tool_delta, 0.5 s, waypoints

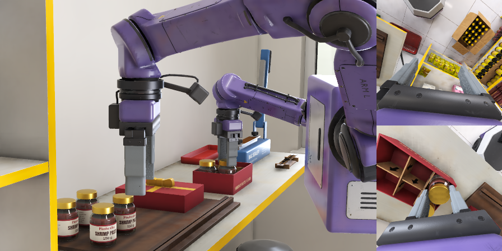R 118 356 1804, 0 100 0, 38 0 -92, 46. L -70 215 935, 0 100 0, -7 0 -100, 94. Base. Camera 1290, 0 14 99, 100 -1 0

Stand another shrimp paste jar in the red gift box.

R500499506499500500490 L501501500 B500500500
